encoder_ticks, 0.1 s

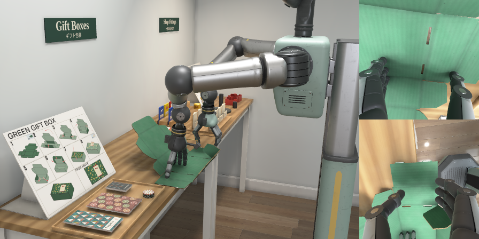R joints 96 35 -118 114 -68 -8 -12, 448 -183 834, 3 -5 -100, -100 2 -3, 65, tips 0 -40 145, 23 42 147, 0 42 147, -23 43 146. L joints 84 24 -108 97 -67 -14 73, 510 87 798, 12 -2 -99, 0 100 -2, 126, tips 0 76 145, 23 -75 146, 0 -74 147, -23 -74 146. Torso joints 734. Base. Camera -15 1545 1408, 32 -91 -25, -94 -33 2
3136,2448,705,3347,1277,1959,1909,65,0,-40,145,23,42,147,0,42,147,-23,43,146,3003,2317,820,3156,1283,1886,2878,126,0,76,145,23,-75,146,0,-74,147,-23,-74,146,734,0,0,2048

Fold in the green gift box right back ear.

3123,2429,696,3257,1287,1982,1849,89,0,-55,145,23,55,147,0,55,147,-23,55,146,2988,2317,810,3148,1303,1875,2861,117,0,64,149,23,-58,151,0,-74,147,-23,-73,146,737,0,0,2048
